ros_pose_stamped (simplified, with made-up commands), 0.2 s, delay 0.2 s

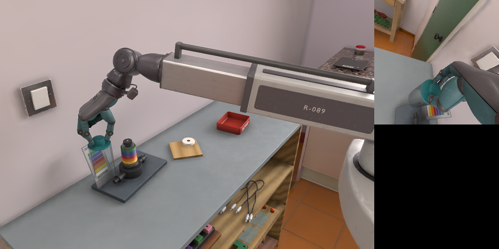R 789 94 1087, -1 -1 -100, 78 63 -1, 26, tips 15 26 122, 24 67 123, 6 67 123, -8 28 64, -17 31 57. Base. Camera 328 713 1535, 27 -83 -48, -95 -31 -1
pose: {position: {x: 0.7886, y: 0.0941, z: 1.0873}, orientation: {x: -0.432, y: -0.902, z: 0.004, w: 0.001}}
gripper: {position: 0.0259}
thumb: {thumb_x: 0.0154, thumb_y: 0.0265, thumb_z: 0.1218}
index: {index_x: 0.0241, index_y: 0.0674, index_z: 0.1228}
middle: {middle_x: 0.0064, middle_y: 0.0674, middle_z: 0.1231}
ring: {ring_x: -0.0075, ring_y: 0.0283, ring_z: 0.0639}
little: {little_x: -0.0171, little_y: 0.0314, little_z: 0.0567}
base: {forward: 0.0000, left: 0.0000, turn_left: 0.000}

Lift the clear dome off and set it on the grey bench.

pose: {position: {x: 0.7923, y: 0.1495, z: 1.0151}, orientation: {x: -0.482, y: -0.876, z: 0.004, w: -0.003}}
gripper: {position: 0.0109}
thumb: {thumb_x: 0.0166, thumb_y: 0.0437, thumb_z: 0.1168}
index: {index_x: 0.0228, index_y: 0.0589, index_z: 0.1211}
middle: {middle_x: 0.0061, middle_y: 0.0576, middle_z: 0.1198}
ring: {ring_x: -0.0077, ring_y: 0.0283, ring_z: 0.0627}
little: {little_x: -0.0161, little_y: 0.0308, little_z: 0.0581}
base: {forward: 0.0001, left: 0.0001, turn_left: 0.000}
